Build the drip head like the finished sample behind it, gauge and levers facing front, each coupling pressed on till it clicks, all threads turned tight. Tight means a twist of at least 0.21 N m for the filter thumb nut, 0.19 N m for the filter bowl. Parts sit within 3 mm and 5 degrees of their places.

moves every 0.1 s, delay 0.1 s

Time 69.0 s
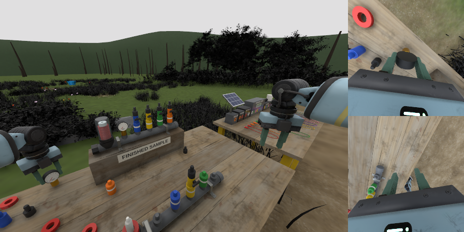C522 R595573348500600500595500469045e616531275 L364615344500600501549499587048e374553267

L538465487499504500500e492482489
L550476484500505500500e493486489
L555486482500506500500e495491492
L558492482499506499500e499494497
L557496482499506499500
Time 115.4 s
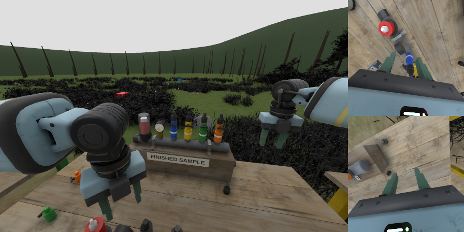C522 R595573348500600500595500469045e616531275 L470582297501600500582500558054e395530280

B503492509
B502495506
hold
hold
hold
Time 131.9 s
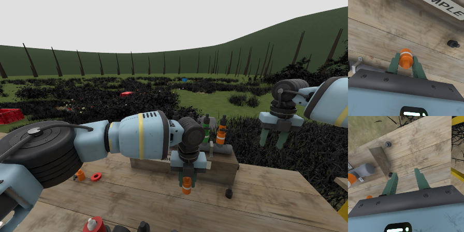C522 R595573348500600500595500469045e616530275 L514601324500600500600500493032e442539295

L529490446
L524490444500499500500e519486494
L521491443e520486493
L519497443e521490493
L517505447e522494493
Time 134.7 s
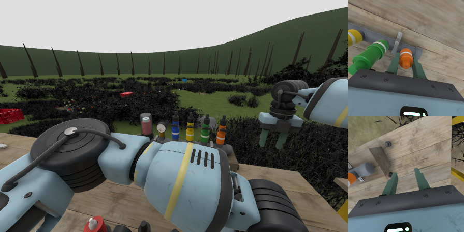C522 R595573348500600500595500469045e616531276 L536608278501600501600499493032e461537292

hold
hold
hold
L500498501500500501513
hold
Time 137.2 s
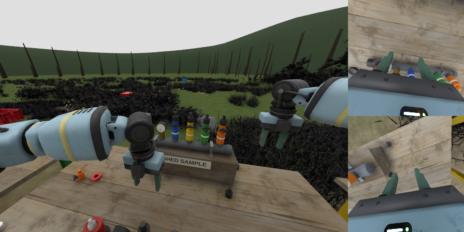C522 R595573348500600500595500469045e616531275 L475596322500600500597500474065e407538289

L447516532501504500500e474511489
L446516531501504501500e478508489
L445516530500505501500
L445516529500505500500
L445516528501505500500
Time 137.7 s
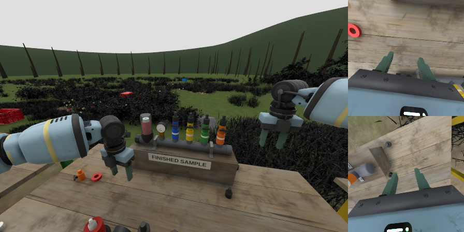C522 R595574348500600500595500469045e616531275 L445605339500600500594500466065e393546283

L444515528501505500500
L444516527501504500500e493507496
L445518526501504500500
L449519524501504501500
L462519518501503501500
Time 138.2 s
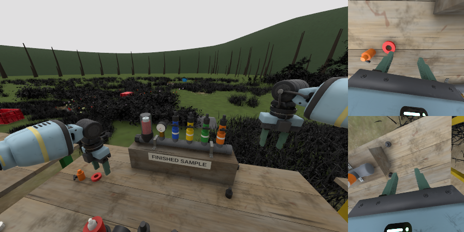C522 R595573348500600500595500469045e616531275 L414614352500600500591500458065e388551280

L477516511500502500500
L490509505
L498503502
hold
hold
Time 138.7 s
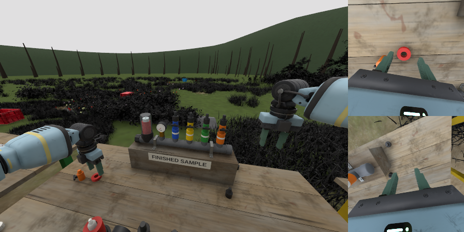C522 R595573348500600500595500469045e616531275 L405620356500600500590500456065e389556281

hold
L497509499
L494518499501501500500
L494522499
L497519499
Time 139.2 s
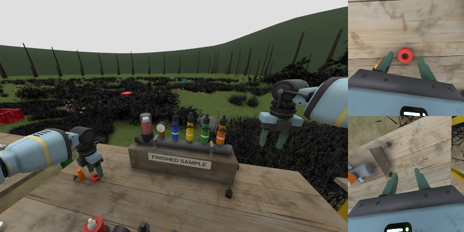C522 R595573348500600500595500469045e616531275 L403625356500600501589500455065e389558281

L500511500
L501504500
hold
L500500500
L500500500500500500460
L500500500500500500460
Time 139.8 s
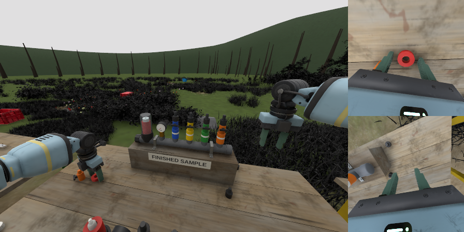C522 R595573348500600500595500469045e616531275 L403629356500600501589500455065e389560281

L500500500500500500460
L500500500500500500460
L500500500500500500490
L500500500500500500490
L500500500500500500490
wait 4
L501489498e498491500
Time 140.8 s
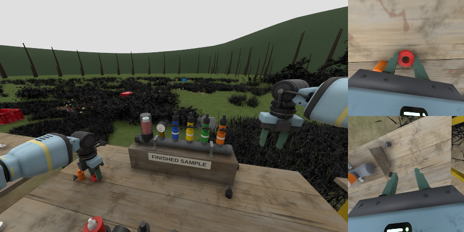C522 R595573348500600500595500469045e616531275 L403629356500600501589500455040e389560281

L504477494
L513467482
L522464469499500500500
L527463461
L530466457499500500500e482483482
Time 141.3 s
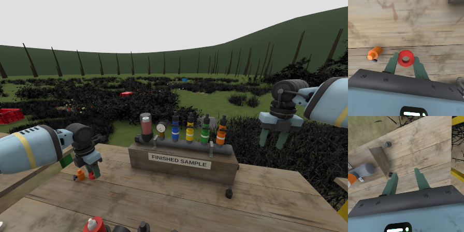C522 R595573348500600500595500469045e616531275 L410614347500600501590501455040e383553276

L531469455e485482483
L531471454
L532471454499500500500
L533471453
L533471454
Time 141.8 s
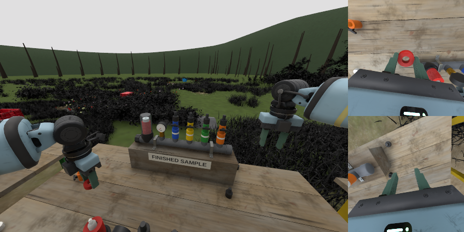C522 R595573348500600500595500469045e616531275 L427597323499600501590501456040e375545267

L532473454e500485496
L533478453e503484499
L531484455e507487503
L524497467e505494504
L514509480e505499504
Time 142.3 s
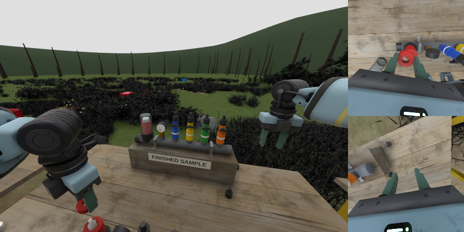C522 R595573348500600500595500469045e616530275 L444586299500600502590501455040e375538265

L507509491e503501503
hold
hold
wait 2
L499507500
L499513499
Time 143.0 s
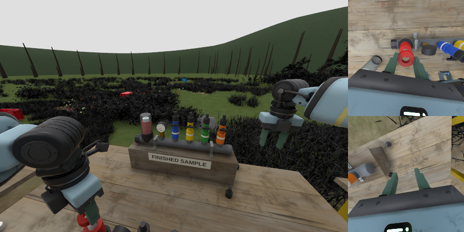C522 R595573348500600500595500469045e616530275 L447588296500600501590500455040e376537266

L499516499
L500516500
L500516500
L500515500
L500509500
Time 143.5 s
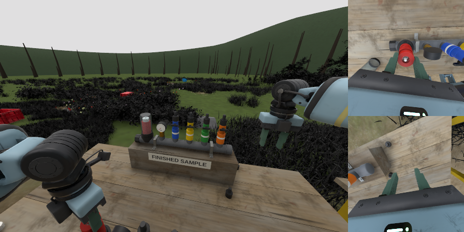C522 R595573348500600500595500469045e616531275 L447596296500600501590500455040e376541267

hold
hold
L500501500500500500514
hold
hold
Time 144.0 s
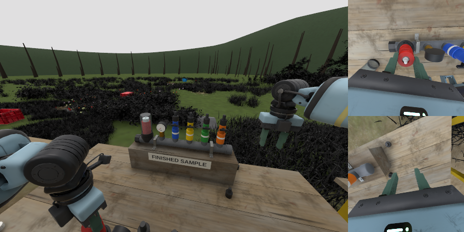C522 R595573348500600500595500469045e616531275 L447598296500600501590500455045e375543267

hold
L500494500
L499482501
L487476505500499500500
L467478511499498500500
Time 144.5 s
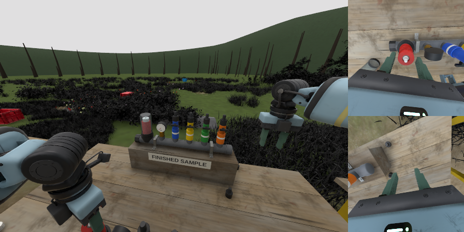C522 R595573348500600500595500469045e616530275 L447595296500600501590500455054e375541266

L451489516499496500500e477504470
L443504519500495500500e477510468
L441516518500495500500e480513469
L441520516500496501500
L440520514501496501500
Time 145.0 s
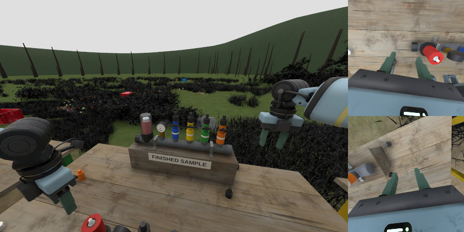C522 R595573348500600500595500469045e616531275 L421593304501600500592499462054e365545252

L439520511501495500500
L438520508500495500500
L439520505500495501500
L440520503500495501500
L439520500500495500500
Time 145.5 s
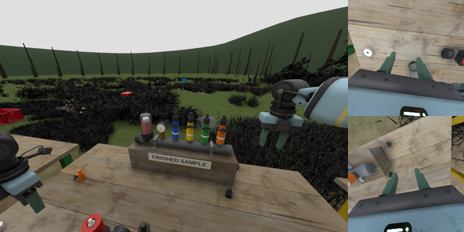C522 R595573348500600500595500469045e616531275 L388604308500600500595500470054e358552237

L439520498501495500500
L441522496501495501500
L452522496500496501500
L468520498
L482514499500499500500
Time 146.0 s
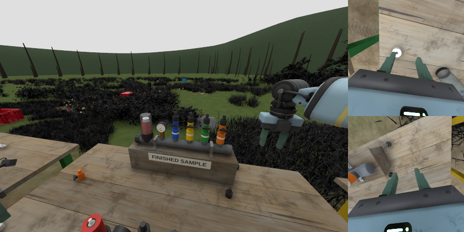C522 R595573348500600500595500469045e616531275 L356615306500600499598500479054e357556230

L494507500
hold
hold
L500499500
hold
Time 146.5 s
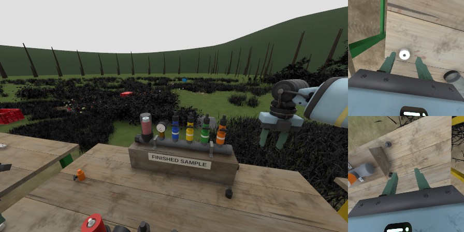C522 R595573348500600500595500469045e616531275 L352619306500600499598500479054e356556230

hold
hold
L498509498501500500500
L497518496
L497521496
L499519498
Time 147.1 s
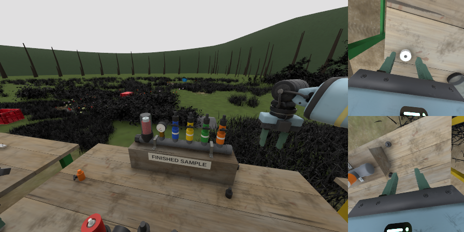C522 R595573348500600500595500469045e616531275 L351624305500600500598500479054e356557229

L500512499500499501500
L500504500
L500500500500500500500
hold
hold
L500500500500500500460
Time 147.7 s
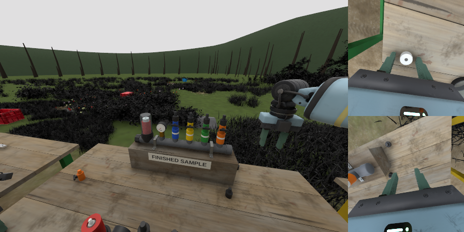C522 R595573348500600500595500469045e616531275 L351628304500600500598500480054e356558229

L500500500500500500460
L500500500500500500460
L500500500500500500463
hold
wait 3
L503489500
